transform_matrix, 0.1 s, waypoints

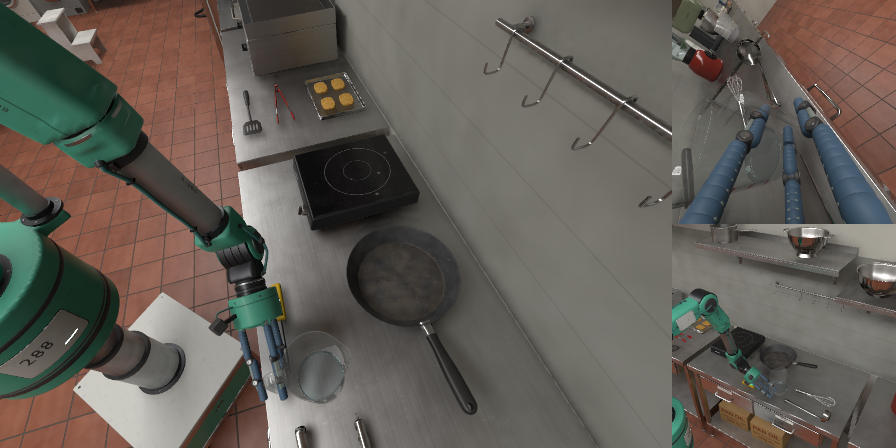R 651 178 59, 62 -60 -50, -71 -70 -4, 44. Camera 839 183 739, -34 48 -81, 87 49 -7
matrix: 0.327 -0.710 0.624 0.651 -0.377 -0.703 -0.603 0.178 0.867 -0.038 -0.497 0.059; gripper: 0.044

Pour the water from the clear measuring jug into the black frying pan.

matrix: 0.323 -0.715 0.621 0.651 -0.381 -0.698 -0.606 0.178 0.866 -0.041 -0.498 0.059; gripper: 0.004
